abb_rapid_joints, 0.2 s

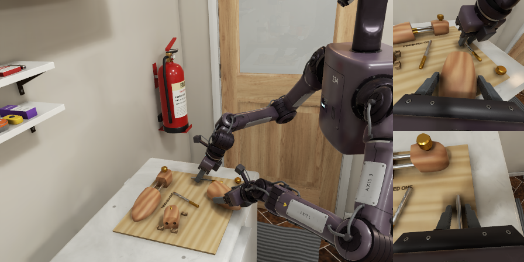R joints 23 33 -36 97 -51 -70 -73, 549 -203 24, 48 -17 -86, -33 -94 0, 29. L joints 23 37 -72 106 2 -25 -141, 451 -62 34, 57 -65 -50, -75 -66 0, 84. Torso joints 802. Base. Camera 483 934 752, 5 -91 -42, -100 -3 -7
T_ROB_R: MoveAbsJ [22.8,33.5,-35.8,96.9,-51.3,-70.4,-72.6], vmax, fine, tool0;
T_ROB_R: g_MoveTo 28.6;
T_ROB_L: MoveAbsJ [23.1,36.7,-72.1,105.8,1.5,-25.1,-140.7], vmax, fine, tool0;
T_ROB_L: g_MoveTo 83.9;
Set_torso [801.8];
Set_base [0.0,0.0,0.0];

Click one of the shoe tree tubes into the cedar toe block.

T_ROB_R: MoveAbsJ [22.8,33.4,-35.6,96.9,-51.5,-70.5,-72.5], vmax, fine, tool0;
T_ROB_R: g_MoveTo 0.0;
T_ROB_L: MoveAbsJ [23.2,36.7,-72.1,105.8,1.4,-25.1,-140.7], vmax, fine, tool0;
T_ROB_L: g_MoveTo 74.0;
